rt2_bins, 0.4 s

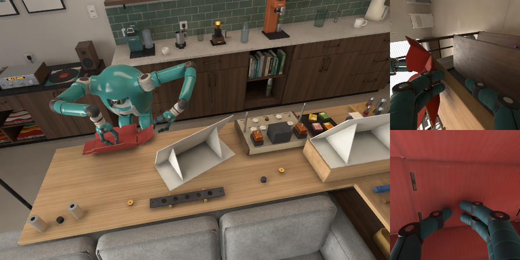R 559 59 891, 11 19 -98, -29 95 15, 12, tips 0 -14 144, 12 16 147, -12 16 147. L 437 318 878, 37 -76 -53, -2 57 -82, 33, tips 0 26 145, 12 -25 147, -12 -24 146. Base. Camera 1512 638 1854, -73 -5 -68, 0 100 -7

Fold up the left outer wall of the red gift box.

0 128 128 128 128 128 128 194 128 125 128 128 128 128 128 128 128 136 106 168 138 136 120 186 128 128 128 128 128 128 128 127 129 128 128 128
